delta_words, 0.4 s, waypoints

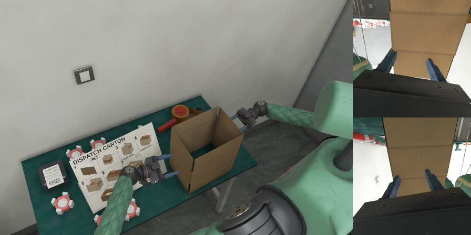R 358 1199 987, -82 12 -57, 58 18 -80, 65. L 41 1159 720, 91 13 39, -37 -16 91, 78. Base. Camera 1375, 4 75 65, 100 -5 0

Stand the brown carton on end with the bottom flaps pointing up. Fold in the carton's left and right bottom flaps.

R right 59 up 51 near 4 tipaway 31 ccw 16 close 27 L left 16 up 65 near 33 tipaway 13 cw 17 tipleft 28 open 13 B500500500
